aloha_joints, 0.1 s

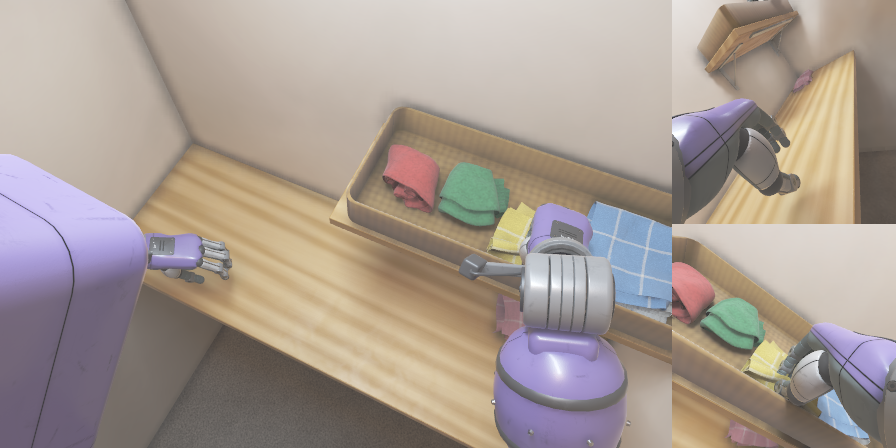R joints 58 38 -10 109 37 -98 20, 539 -289 1142, 13 0 -99, 99 -1 13, 0, tips 15 43 123, 21 57 125, 4 56 125, -13 50 122. L joints 9 39 -1 108 84 -59 -56, 396 200 901, 18 -29 -94, -50 80 -34, 39, tips 14 -20 125, 21 -74 126, 3 -75 125, -13 -75 122. Torso joints 505. Base. Camera 183 -213 1748, 42 26 -87, 44 -90 -5
[0.157, 0.689, -0.020, 1.884, 1.463, -1.033, -0.975, 0.41, 0.014, -0.020, 0.125, 0.021, -0.074, 0.126, 0.003, -0.075, 0.125, -0.013, -0.075, 0.122, 1.013, 0.670, -0.172, 1.904, 0.653, -1.704, 0.348, 0.00, 0.015, 0.043, 0.123, 0.021, 0.057, 0.125, 0.004, 0.056, 0.125, -0.013, 0.050, 0.122, 0.505, 0.000, 0.000, 0.000]

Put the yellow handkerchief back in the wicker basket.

[0.158, 0.689, -0.020, 1.883, 1.463, -1.033, -0.975, 0.41, 0.015, -0.020, 0.125, 0.021, -0.074, 0.126, 0.004, -0.075, 0.125, -0.013, -0.075, 0.122, 1.065, 0.665, -0.186, 1.875, 0.674, -1.755, 0.346, 0.00, 0.016, 0.055, 0.118, 0.020, 0.047, 0.121, 0.004, 0.051, 0.123, -0.013, 0.050, 0.122, 0.506, 0.000, 0.000, 0.000]
